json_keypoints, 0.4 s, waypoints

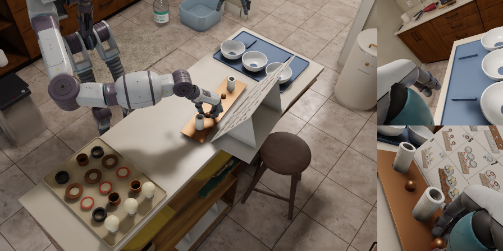R 758 155 42, 0 0 -100, 50 86 0, 18, tips 21 39 153, 34 77 154, 9 77 154. L 383 612 194, 0 0 -100, -70 -71 0, 119, tips 22 14 152, 34 -130 153, 9 -130 155. Camera 1558 -551 1267, -50 38 -78, 60 80 0
{"right": {"points": [758.8, 155.1, 162.4, 748.7, 138.6, 42.4, 767.8, 171.4, 42.3], "thumb": [21.3, 38.9, 153.0], "index": [33.7, 77.2, 154.1], "middle": [9.1, 77.4, 154.1]}, "left": {"points": [382.1, 612.2, 314.0, 333.7, 562.4, 194.0, 431.5, 661.2, 194.1], "thumb": [21.9, 13.5, 151.6], "index": [33.9, -130.1, 153.4], "middle": [8.7, -129.8, 154.8]}}

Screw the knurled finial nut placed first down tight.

{"right": {"points": [758.1, 156.8, 162.9, 747.9, 153.4, 43.0, 766.9, 160.9, 42.9], "thumb": [23.6, 54.0, 148.6], "index": [32.9, 71.8, 152.3], "middle": [8.9, 71.1, 151.7]}, "left": {"points": [381.9, 612.7, 314.0, 332.9, 563.8, 193.9, 431.4, 661.9, 194.1], "thumb": [21.8, 13.6, 151.5], "index": [33.7, -130.5, 154.1], "middle": [8.7, -129.9, 154.8]}}
